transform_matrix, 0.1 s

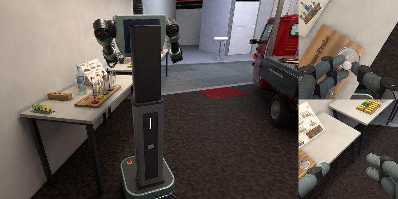R 580 -261 1297, 75 18 -64, 23 -97 0, 57, tips 0 -38 145, 12 37 146, -12 36 146. L 690 142 1053, 31 -1 -95, -1 -100 0, 4, tips 0 11 146, 12 -13 148, -12 -6 146. Base. Camera -1189 306 1430, 89 -26 -38, -29 -96 -2
right matrix: 0.627 0.228 0.745 0.580 0.144 -0.974 0.176 -0.261 0.766 -0.003 -0.643 1.297; gripper: 0.057; thumb: 0.000 -0.038 0.145; index: 0.012 0.037 0.146; middle: -0.012 0.036 0.146
left matrix: 0.950 -0.008 0.313 0.690 -0.007 -1.000 -0.006 0.142 0.313 0.004 -0.950 1.053; gripper: 0.004; thumb: 0.000 0.011 0.146; index: 0.012 -0.013 0.148; middle: -0.012 -0.006 0.146
base: 0.000 0.000 0.000

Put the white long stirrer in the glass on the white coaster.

right matrix: 0.627 0.228 0.745 0.580 0.145 -0.974 0.175 -0.261 0.765 -0.002 -0.644 1.297; gripper: 0.058; middle: -0.012 0.037 0.146
left matrix: 0.949 -0.008 0.314 0.690 -0.007 -1.000 -0.006 0.141 0.314 0.004 -0.949 1.050; gripper: 0.000; thumb: 0.000 0.008 0.145; index: 0.012 -0.007 0.146; middle: -0.012 -0.007 0.146
